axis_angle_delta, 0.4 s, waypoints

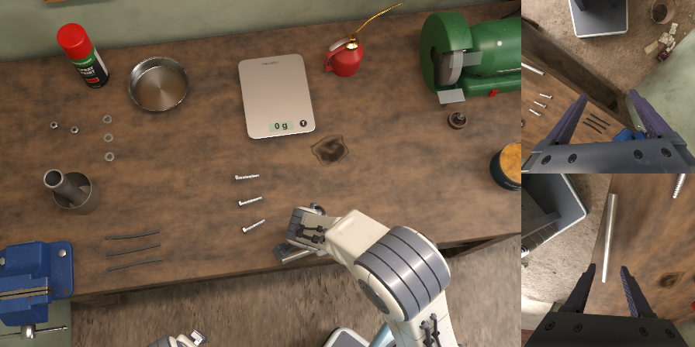R 544 -324 79, -16 -26 -95, 84 -54 0, 47. L 622 43 235, 0 0 -100, 0 100 0, 80. Camera 542 -64 1210, 18 -24 -95, -80 -60 0

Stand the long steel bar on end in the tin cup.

right position: -0.4 -0.2 -6.5; rotation: -0.17 -0.16 0.97 0.5
